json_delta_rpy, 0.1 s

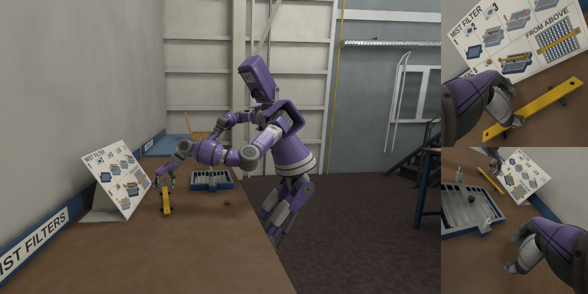R 402 -194 137, -1 0 -100, 86 50 -1, 46, tips 15 16 125, 24 77 126, 6 77 126, -10 40 66. L 653 308 72, 0 0 -100, -98 -19 0, 46, tips 15 -17 125, 24 -77 126, 6 -77 125, -10 -40 66. Base. Camera 483 1318 465, -9 -98 -19, -100 9 0

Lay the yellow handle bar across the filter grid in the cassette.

{"left": {"position": {"x": -0.1, "y": 0.0, "z": -1.1}}}
